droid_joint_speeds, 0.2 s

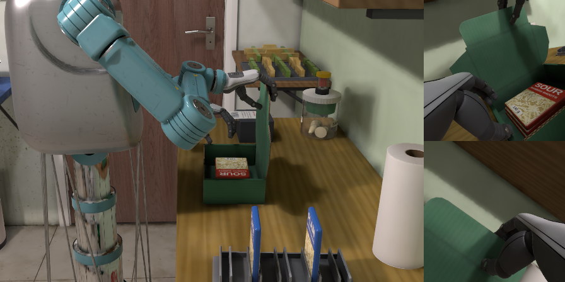R joints 44 24 -78 116 -29 -88 88, 482 -52 276, 65 6 -75, 75 -14 64, 27, tips 15 26 124, 21 68 125, 4 68 125. L joints 5 43 -42 107 26 -20 34, 398 133 103, 18 -46 -87, -90 29 -34, 53, tips 17 -13 124, 21 -81 125, 4 -81 125. Torso joints 546. Base. Camera 62 -1384 702, 19 91 -37, 98 -20 1

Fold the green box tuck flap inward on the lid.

[-0.05, 0.00, -0.09, 0.00, -0.22, -0.01, 0.05, 0.80, -0.001, 0.019, -0.001, 0.000, -0.015, 0.000, 0.000, -0.015, 0.000, 0.00, 0.00, 0.00, 0.00, 0.00, 0.00, 0.00, 0.44, 0.000, 0.000, 0.000, 0.000, 0.000, 0.000, 0.000, 0.000, 0.000, 0.000, 0.000, 0.000, 0.00]
